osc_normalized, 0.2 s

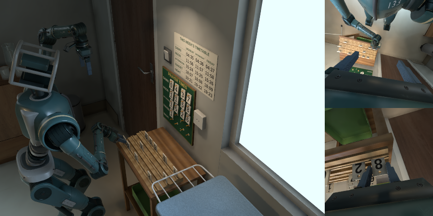R 435 28 729, 71 -2 -70, 3 100 0, 39. L 285 47 1265, 0 0 -100, 0 100 0, 110. Camera -59 -1370 1930, 41 73 -55, 86 -50 -2

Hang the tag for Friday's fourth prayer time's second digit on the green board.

[0.000, 0.000, 0.019, 0.000, 0.000, 0.000, 0.46, 0.000, 0.000, 0.000, 0.000, 0.000, 0.000, -1.00]
